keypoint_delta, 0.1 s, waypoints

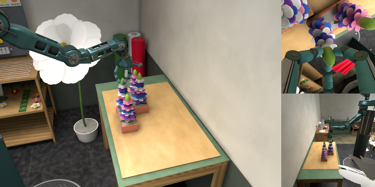R -114 704 1206, -15 97 -17, -66 -23 -72, 25, tips 0 -21 152, 18 10 152, -18 10 152. Base. Camera 1731, -1 55 84, 100 1 0

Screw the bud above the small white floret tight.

R483500508505500498559497467t500498500i501501500m499501500 B500500500
